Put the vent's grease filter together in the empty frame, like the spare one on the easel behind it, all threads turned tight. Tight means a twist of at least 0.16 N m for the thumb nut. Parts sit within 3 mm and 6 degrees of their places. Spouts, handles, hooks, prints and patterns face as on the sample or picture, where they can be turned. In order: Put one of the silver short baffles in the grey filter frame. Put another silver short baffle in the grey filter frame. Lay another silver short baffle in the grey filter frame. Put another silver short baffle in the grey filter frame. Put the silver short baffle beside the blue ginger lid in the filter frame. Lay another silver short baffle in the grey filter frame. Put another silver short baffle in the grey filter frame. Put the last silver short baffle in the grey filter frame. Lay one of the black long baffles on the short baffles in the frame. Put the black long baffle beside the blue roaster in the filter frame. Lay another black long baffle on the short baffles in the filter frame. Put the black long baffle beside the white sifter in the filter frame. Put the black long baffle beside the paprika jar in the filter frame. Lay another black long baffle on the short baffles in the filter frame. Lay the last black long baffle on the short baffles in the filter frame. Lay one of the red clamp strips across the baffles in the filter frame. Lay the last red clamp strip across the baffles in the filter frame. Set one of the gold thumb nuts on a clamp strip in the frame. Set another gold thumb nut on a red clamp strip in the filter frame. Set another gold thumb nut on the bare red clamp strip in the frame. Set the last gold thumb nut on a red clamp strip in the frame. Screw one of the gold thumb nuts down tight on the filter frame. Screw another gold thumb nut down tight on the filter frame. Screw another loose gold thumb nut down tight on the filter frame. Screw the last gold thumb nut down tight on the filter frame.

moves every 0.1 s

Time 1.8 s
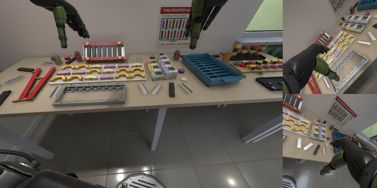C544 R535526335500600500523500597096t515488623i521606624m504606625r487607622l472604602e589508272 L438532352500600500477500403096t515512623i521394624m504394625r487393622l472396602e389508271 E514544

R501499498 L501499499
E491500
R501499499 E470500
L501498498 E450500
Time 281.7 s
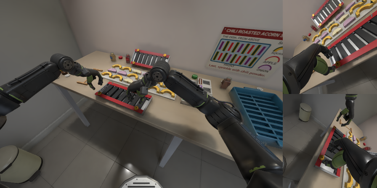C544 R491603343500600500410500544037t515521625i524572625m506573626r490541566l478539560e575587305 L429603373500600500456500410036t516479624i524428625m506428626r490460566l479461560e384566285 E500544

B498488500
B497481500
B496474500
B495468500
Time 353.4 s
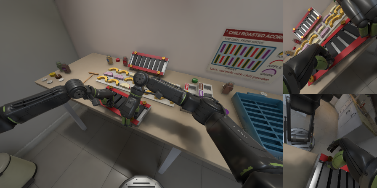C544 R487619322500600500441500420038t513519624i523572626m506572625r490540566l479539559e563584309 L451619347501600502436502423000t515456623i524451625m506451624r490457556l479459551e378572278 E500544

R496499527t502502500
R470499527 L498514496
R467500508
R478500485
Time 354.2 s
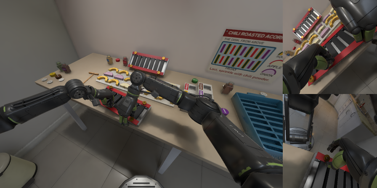C544 R483619324500600500440500420039t511518624i523572626m506572625r490540566l479539559e558583310 L452620347501600502436502423000t515456623i524451625m506451624r490457556l479459551e379572278 E500544

R505498508t506504500
Rt501501500
hold
Rt499503500i500496500m500496500
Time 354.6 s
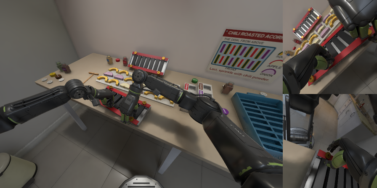C544 R484619326500600500440500420035t516522624i523572626m506572625r490540566l479539559e558583310 L452620347501600502436502423000t515456623i524451625m506451624r490457556l479459551e379572278 E500544

Rt500508499i500495499m500496499r500500499l500500499
Rt500503500i500497500m500497500r499500500l501500500
Rt500510498i500495499m500495499r500500499l500500499
R500500500t499502500i500496500m500496500r500500501l500500501
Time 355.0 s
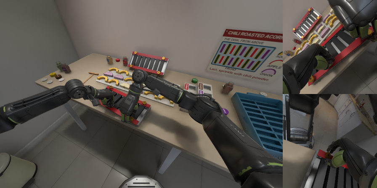C544 R484619326500600500440500420022t515529624i523566625m506566625r490540565l479539559e558583310 L452620347501600502436502423000t515456623i524451625m506451624r490457556l479459551e379572278 E500544

Rt499497500i500496500m500496500
R500500499t500496501i500502501m500496501
R500501499i500502500m500496500
Rm500495500
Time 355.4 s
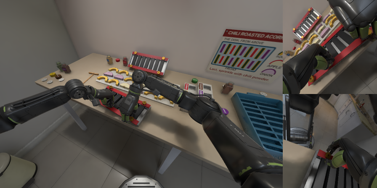C544 R484620326500600500440500420025t515525625i523567625m506562625r490540566l478539560e558583310 L452620347501600502436502423000t515456623i524451625m506451624r490457556l479459551e379572278 E500544

R501501500t501508499i500494499m500497499r500500499l500500499
Rt502522494i499488497m499491496r500500497l500500497
Rt503532488i498483495m499486493l501500497
Rt502524491i498488496m499488494r500500497
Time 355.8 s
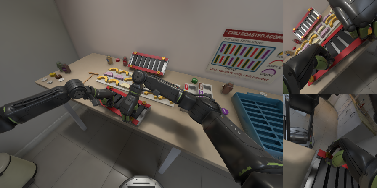C544 R484620326500600500440500420017t515530624i524562625m506561625r490540564l479539557e558583310 L452620347501600502436502423000t515456623i524451625m506451624r490457556l479459551e379572278 E500544

Rt502521493i498490497m500489495r500500497l501501498
Rr500500497l501500498
Ri498489496m500490495r500500497l500500498
Rr500500497l500500498
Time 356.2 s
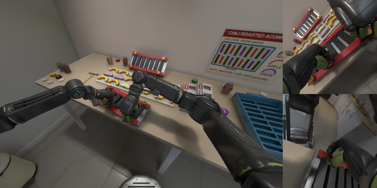C544 R484620326500600500440500420017t515530624i524563625m506561624r490540560l479540555e558583310 L452620347501600502436502423000t515456623i524451625m506451624r490457556l479459551e379572278 E500544

R501500499500503500500
R503500499500509500500m500490496r500501498l500501498
R503499499500515500500
R503500499501518500500t505524491i498488496m500488495r500501498l500501498
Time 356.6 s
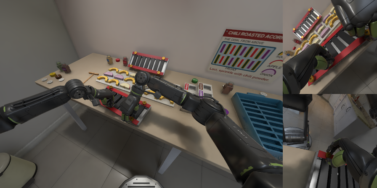C544 R485620326500600500428500430017t512530624i524562625m505561625r490541558l479541552e562584309 L452620347501600502436502423000t515456623i524451625m506451624r490457556l479459551e379572278 E500544

R503500499500520500500t506527489i498486495m500485493
R502500499500521500500t508530487i497485494m500484492r499501499l500501499
R502500499500521499500t510530487
R502500498500521499500r499502499
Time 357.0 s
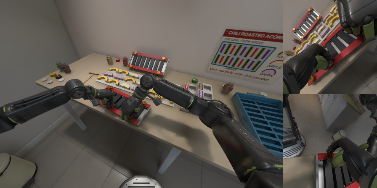C544 R485620326500600500411500455016t509531623i523561624m506562625r490542556l478542551e569587307 L452620347501600502436502423000t515456623i524451625m506451624r490457556l479459551e379572278 E500544

R502500499500518500500t513529488m499483492
R502499499500512500500
R502500499500509500500t515529488e508498499
R501500499500508500500
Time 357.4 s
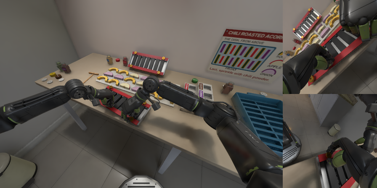C544 R485620326499600500404500471016t508531623i523561624m506562625r490543556l478542551e573587306 L452619347501600502436502423000t515456623i524451625m506451624r490457556l479459551e379572278 E500544

R502499499500508500500t516530487
R502500499500507500500
R501500499500507499500t517530487i498485495m499482491
R501499500500499500500
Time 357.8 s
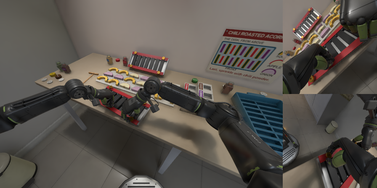C544 R485620326500600500402500479016t512531623i524561624m506562625r490543556l478542551e575587305 L452619347501600502436502423000t515456623i524451625m506451624r490457556l479459551e379572278 E500544

hold
hold
hold
hold
R500499499t509522492i497489496m500487494 L497502499498498502500
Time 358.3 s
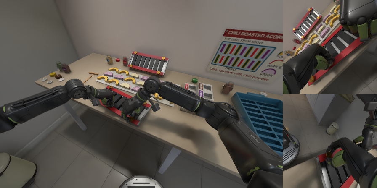C544 R485619326499600500403499475016t514531624i525561625m506562625r490543556l478542551e575587305 L451619347501600501436502423000t515456623i524451625m506451624r490457556l479459551e379572278 E500544

R500498499t503506498i499497499m500496498 L497491504498494502500t501490496i498505498
Rt500499500i500501500m500501500 L496483519499484501500t501498498i499500499m500498499r500501502l500500501
R501495499t500497500i500503500m499504500 L495479532500475500500t500512501i500488501m501486501r500501504l501502505
R502486499t500496500i500505500m500505500 L495484538500471501500t500522502i500481501m501482501r500504507
